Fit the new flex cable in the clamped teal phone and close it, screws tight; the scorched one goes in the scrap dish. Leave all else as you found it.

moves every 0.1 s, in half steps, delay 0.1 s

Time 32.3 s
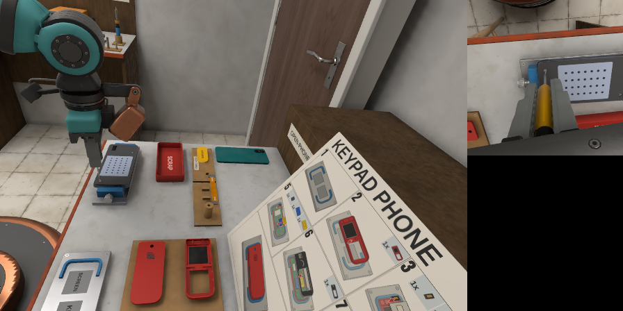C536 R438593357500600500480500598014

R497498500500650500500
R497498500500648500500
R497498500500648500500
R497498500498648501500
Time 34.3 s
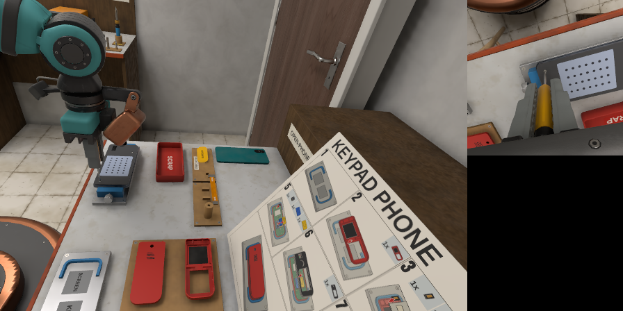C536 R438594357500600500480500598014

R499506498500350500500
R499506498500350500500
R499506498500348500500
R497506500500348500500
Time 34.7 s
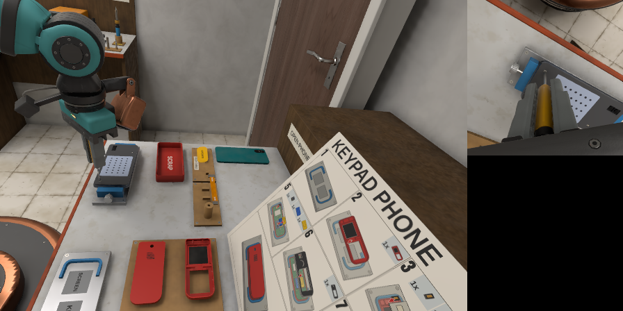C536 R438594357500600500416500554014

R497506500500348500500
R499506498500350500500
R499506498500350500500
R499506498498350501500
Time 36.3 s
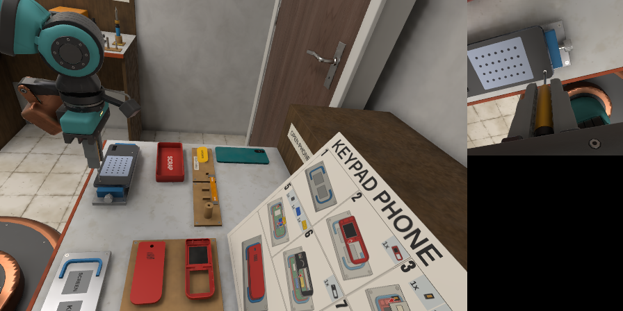C536 R438594357500600500512500401014

R499494498500506500500
R497492500500544500500
R497492500500588500500
R498494501499624498500
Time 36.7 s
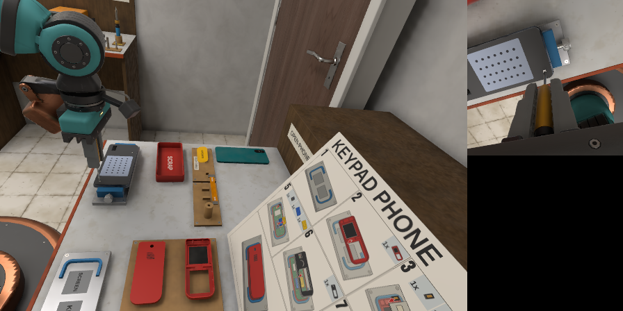C536 R438593357499600500502500400014

R498496501499640498500
R498498501502646499500
R498498501502646499500
R499498498502648499500
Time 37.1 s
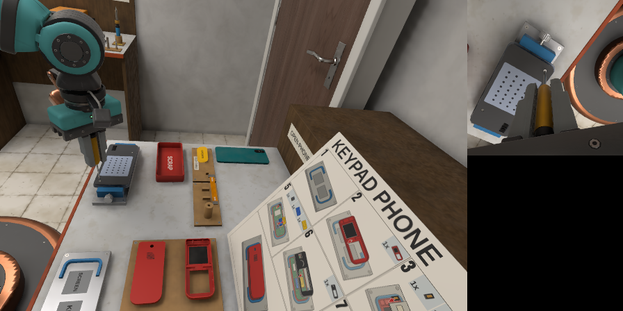C536 R438593357500600500433500425014

R499498498500648500500
R500498500500648500500
R498498501500648500500
R498498501500648500500
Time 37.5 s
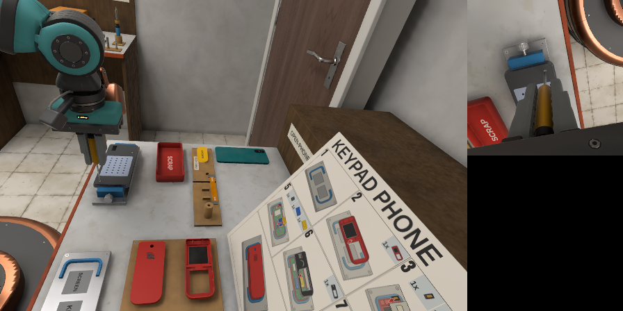C536 R438593357500600500400500496014

R497498500500648500500
R499498498499648498500
R499498498499648498500
R499498498499648498500
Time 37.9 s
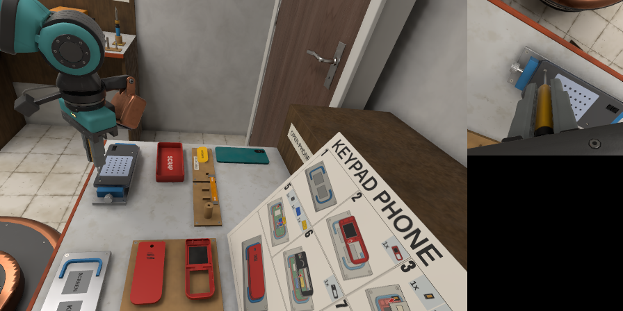C536 R438593357500600500428500569014

R497498500500648500500
R497498500500648500500
R497498500500650500500
R499498498500650500500
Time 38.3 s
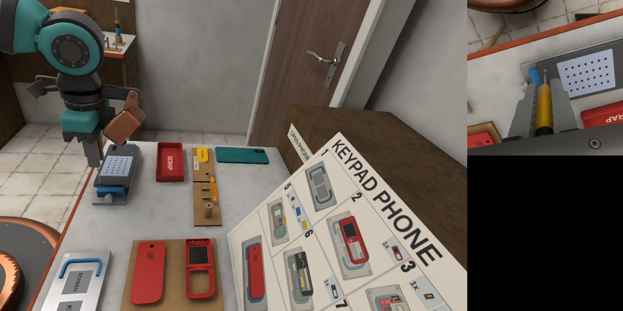C536 R438593357500600500500500600014

R499496498500648500500
R499496498500648500500
R497498500500648500500
R497498500498648501500
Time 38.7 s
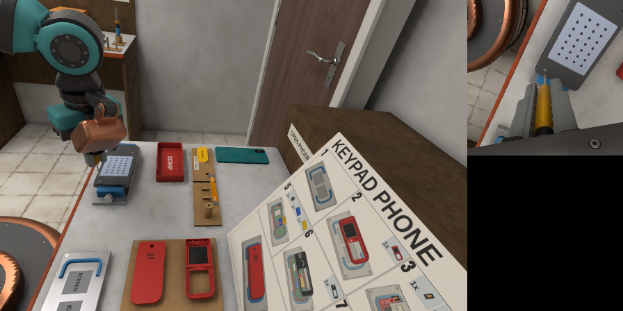C536 R438593357500600500573500569014

R497500500498646501500
R498504501498612501500
R498510501500566500500
R498510501500494500500
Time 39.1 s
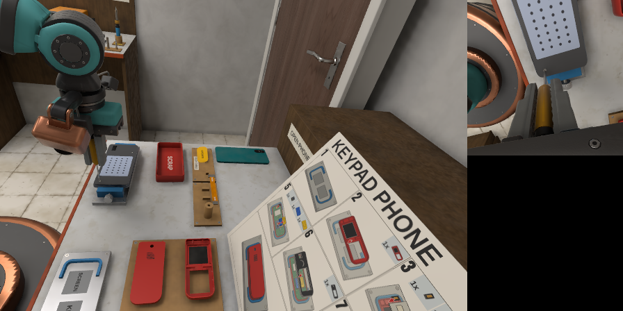C536 R438594357500600500600500503014

R497506500500430500500
R497506500500384500500
R497506500500360500500
R497506500500352500500
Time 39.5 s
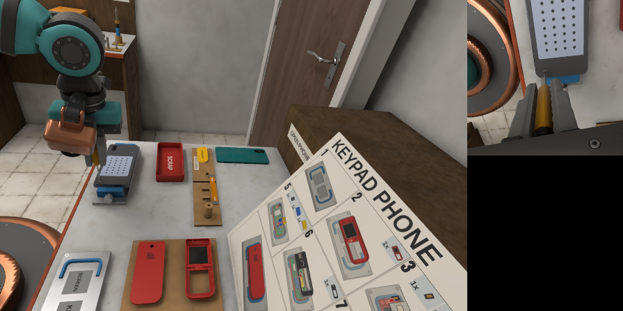C536 R438594357500600500594500535014

R499506498500350500500
R499506498500350500500
R497506500500350500500
R497506500500348500500
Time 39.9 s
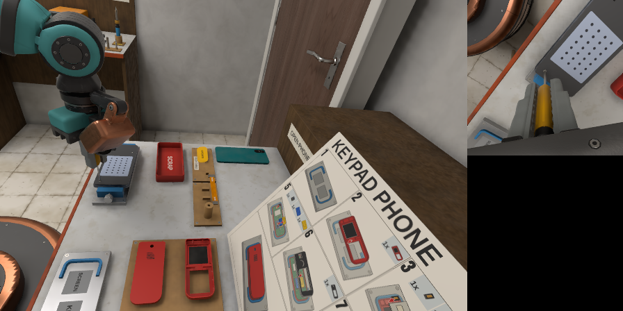C536 R438594357500600500540500592014

R497506500500348500500
R497506500500348500500
R497506500498350501500
R499506498498350501500
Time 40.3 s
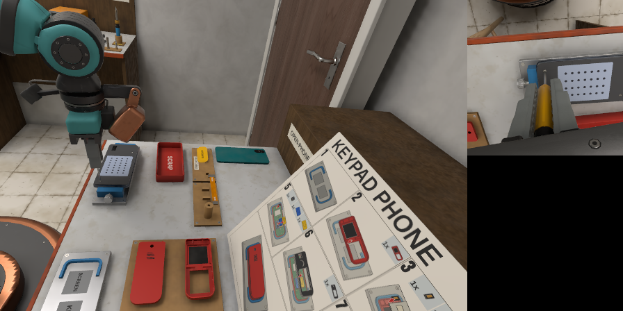C536 R438594357500600500461500592014

R499506498498350501500
R499506498500348500500
R499506498500348500500
R499506498500348500500
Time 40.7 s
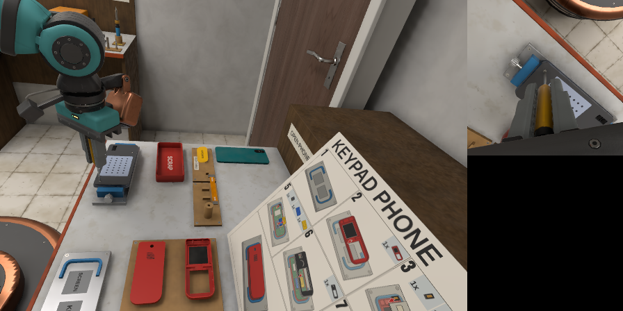C536 R438594357500600500407500536014

R499506498500350500500
R499506498500350500500
R499506498499350498500
R499506498499348498500
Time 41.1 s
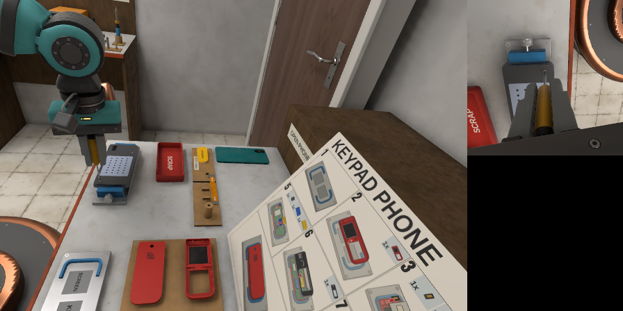C536 R438594357499600501410500457014

R499506498499348498500
R499506498500348500500
R499506498500350500500
R499506498500378500500
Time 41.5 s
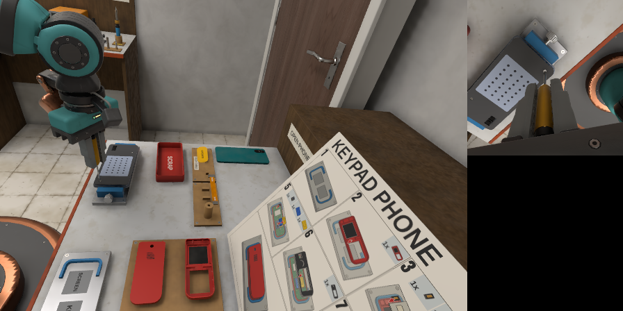C536 R438594357500600500469500405014

R499506498500420500500
hold
hold
hold
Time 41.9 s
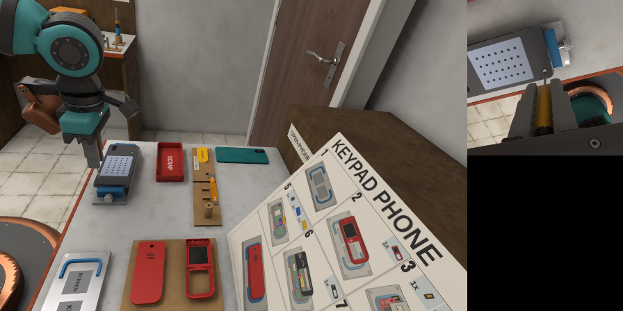C536 R438594357500600501512501401014

hold
R498500501
R498494501499506498500
R498492501499546498500
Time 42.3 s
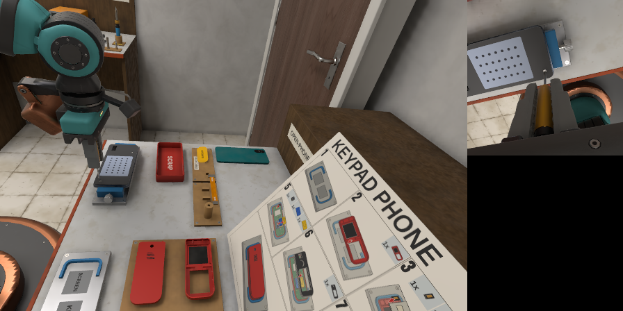C536 R438594357500600500512500401014

R497492500500590500500
R497494500500626500500
R500496500500644500500
R500498500500650500500
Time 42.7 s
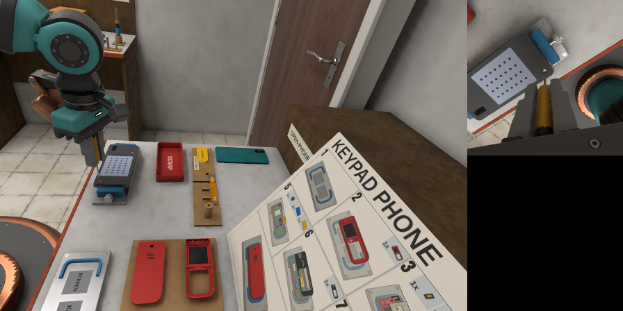C536 R438593357500600500467500406014

R500498500500652500500
R497498500500652500500
R498498501500652500500
R498498501502652499500
